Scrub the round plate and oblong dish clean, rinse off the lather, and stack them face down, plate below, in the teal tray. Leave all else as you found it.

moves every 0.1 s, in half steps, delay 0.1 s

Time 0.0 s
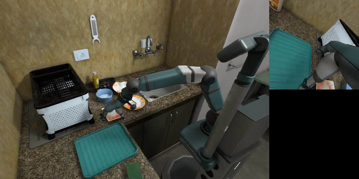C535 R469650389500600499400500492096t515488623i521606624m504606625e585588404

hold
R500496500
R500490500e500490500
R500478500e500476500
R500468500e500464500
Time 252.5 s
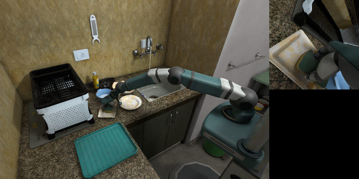C535 R451685452503597524400503501035t514519625i521570626m504569626e553593416

R475512504
R452510510
R453510509
R488510501
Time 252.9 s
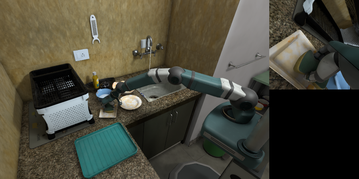C535 R448685452504597524400503501034t514518625i521567626m504568626e552598416

R529510495
R552510492
R552512492
R516512498
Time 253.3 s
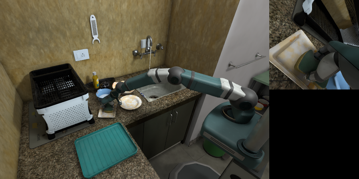C535 R450685452503597524400503501035t514519625i521570626m504569626e553593416

R479504506
R474462505
R487422503
R500430500
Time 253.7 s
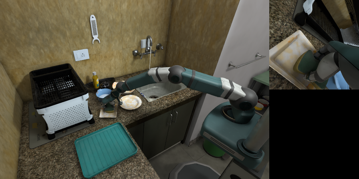C535 R450683452504597524400504501035t514518625i522569626m504569626e553593416

hold
R498500501
hold
hold
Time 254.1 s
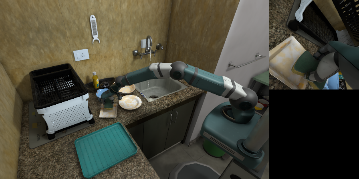C535 R450674452504597524400504501036t514518625i522569626m504569626e554588416

R503498500
hold
R500500497497504500500
R503500478478526502500
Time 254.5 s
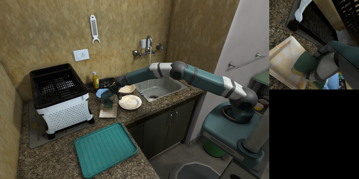C535 R450674452504597524400504501036t514518625i522569626m504569626e554587416

R505498458460550504500
R508498448451564503500
R508502448453564502500
R508520455460554501500
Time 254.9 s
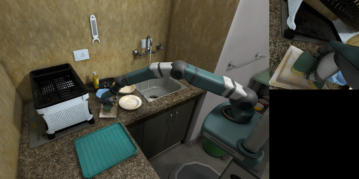C535 R451674444505600499405505530036t514518625i522569626m504569626e554586414

R505538468472542499500
R504554482484524500500
R505556493
R522538498
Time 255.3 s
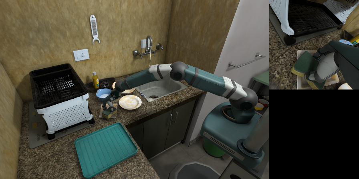C535 R452681436501597476418515556036t514518625i522569626m504569626e553587412

R536518500500502500500
R513510500500500500500
R474510500
R449510500502496499500
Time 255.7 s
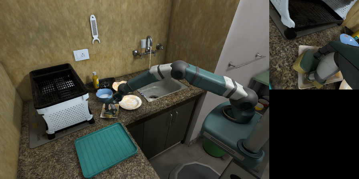C535 R455684436500597476419514557035t515519625i522570626m504569626e554586413

R450508498
R490506500
R531506501500500500500
R554508503500502500500
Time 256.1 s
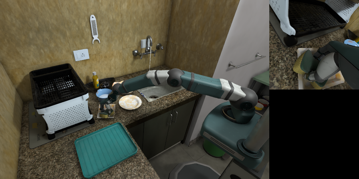C535 R448684436501597476418515556034t515519625i522569626m504567625e551595412

R551508503500502500500
R514508502
R473508498500498497500
R450508498500496497500
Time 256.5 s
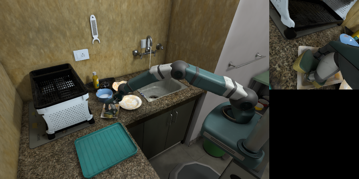C535 R455684436500597476419514557035t515519625i522569626m504568625e554586413

R452508497
R489506499
R531506501501500502500
R552506502501502502500
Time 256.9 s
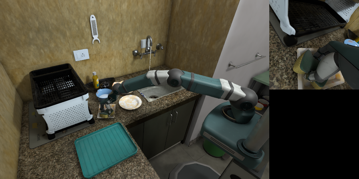C535 R448684436502597476418515556034t515519625i522569626m504567625e551596412

R552508502500502500500
R514508502
R472508499500498497500
R449508497
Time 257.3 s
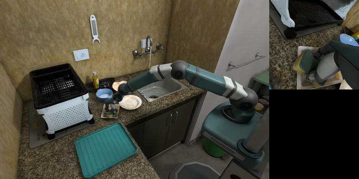C535 R455684436500597476419514557035t515519625i522569626m504568625e554586413

R452508497500496500500
R490506500500498500500
R531506501500500500500
R552506502500502500500
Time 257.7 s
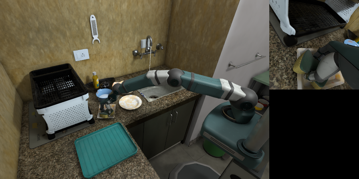C535 R448684436501597476418515556034t515519625i522569626m504567625e551595412

R551508500500502500500
R514508502
R473508501500498497500
R450508498500496497500
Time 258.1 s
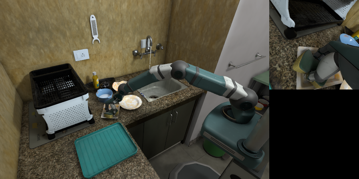C535 R455684436500597476419514557035t515519625i522569626m504567625e554586413

R452506497500496500500
R489506499
R526506500500500500500
R531506501
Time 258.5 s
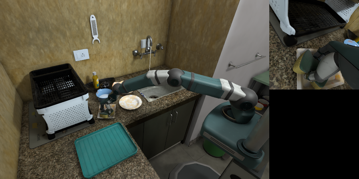C535 R448684436501597476418515556034t515519625i522569626m504567625e551595412

R516508500500500500500
hold
hold
R526510500
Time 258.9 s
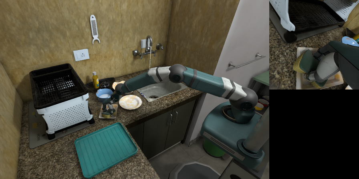C535 R451684436500597476419514556035t515519625i522569626m504567625e552590413

R540512502500502500500
R516512500499500498500
R473512498
R448512498500496497500
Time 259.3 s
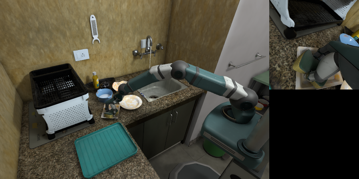C535 R455685436500597476419514557034t515519625i522569626m504567625e554586413

R451510496
R489510496
R530510499
R552510502500502500500
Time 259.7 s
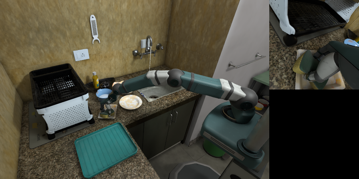C535 R448685436501597476418515556034t515518625i522568626m504565624e551596412

R552510502
R514512499
R473512498
R449510497499496498500
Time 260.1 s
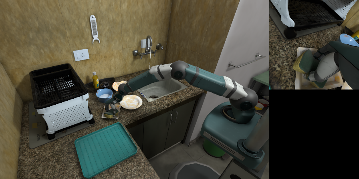C535 R455685436500597476419514557034t515518625i522569626m504566624e553586413

R451510496
R489510496500498500500
R530510499500500500500
R554510501500502500500
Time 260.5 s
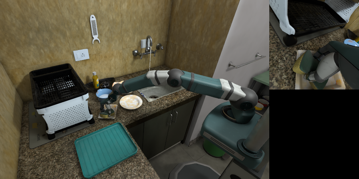C535 R448685436501597476418515556034t515518625i522568626m504565624e551596412

R552510502
R516512500
R473512498500498497500
R449510497500496497500
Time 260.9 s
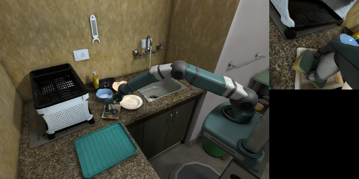C535 R455685436500597476419514557034t515518625i522569626m504566624e554586413

R451510496
R489510496
R530510499500500500500
R554510501500502500500
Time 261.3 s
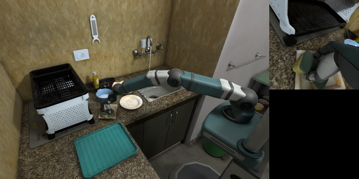C535 R448685436501597476418515556034t515518625i522568626m504565624e551595412

R552510502
R514512499
R473512498
R451510496500498497500
